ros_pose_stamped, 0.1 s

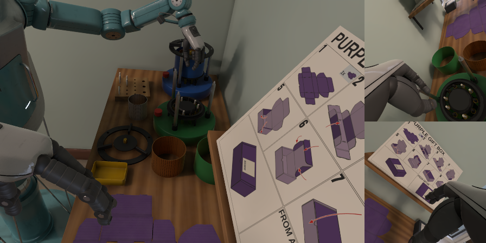R 523 -408 445, 29 0 -96, 96 0 29, 96, tips 15 -12 123, 21 106 124, 4 106 125. L 629 318 272, -1 0 -100, -77 64 1, 7, tips 15 -31 124, 15 -62 125, 7 -44 74. Base. Camera 654 -555 710, -3 78 -63, 99 12 10
right_pose: {position: {x: 0.5234, y: -0.4077, z: 0.4453}, orientation: {x: 0.699, y: 0.700, z: 0.106, w: 0.105}}
right_gripper: {position: 0.0960}
right_thumb: {thumb_x: 0.0150, thumb_y: -0.0120, thumb_z: 0.1231}
right_index: {index_x: 0.0212, index_y: 0.1056, index_z: 0.1243}
right_middle: {middle_x: 0.0041, middle_y: 0.1063, middle_z: 0.1253}
left_pose: {position: {x: 0.6292, y: 0.3178, z: 0.2721}, orientation: {x: 0.423, y: -0.906, z: -0.001, w: 0.004}}
left_gripper: {position: 0.0071}
left_thumb: {thumb_x: 0.0152, thumb_y: -0.0309, thumb_z: 0.1242}
left_index: {index_x: 0.0153, index_y: -0.0621, index_z: 0.1251}
left_middle: {middle_x: 0.0066, middle_y: -0.0440, middle_z: 0.0740}
base: {forward: 0.0000, left: 0.0000, turn_left: 0.000}

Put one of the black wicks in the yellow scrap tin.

right_pose: {position: {x: 0.5234, y: -0.4078, z: 0.4453}, orientation: {x: 0.699, y: 0.700, z: 0.106, w: 0.105}}
left_pose: {position: {x: 0.6330, y: 0.3068, z: 0.2661}, orientation: {x: 0.462, y: -0.887, z: 0.005, w: 0.010}}
left_gripper: {position: 0.0075}
left_thumb: {thumb_x: 0.0153, thumb_y: -0.0307, thumb_z: 0.1243}
left_index: {index_x: 0.0150, index_y: -0.0623, index_z: 0.1250}
left_middle: {middle_x: 0.0066, middle_y: -0.0435, middle_z: 0.0740}
base: {forward: -0.0001, left: 0.0001, turn_left: 0.000}
